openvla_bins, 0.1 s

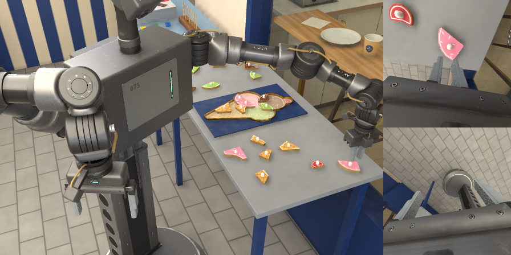R -181 175 868, 2 80 60, -100 -2 7, 110. L 609 107 1519, 3 79 61, 97 -18 19, 20. Base. Camera 1945, -3 -79 -61

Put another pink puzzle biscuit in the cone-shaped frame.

128 128 128 128 128 128 255 127 130 133 128 128 128 45 128 128 128
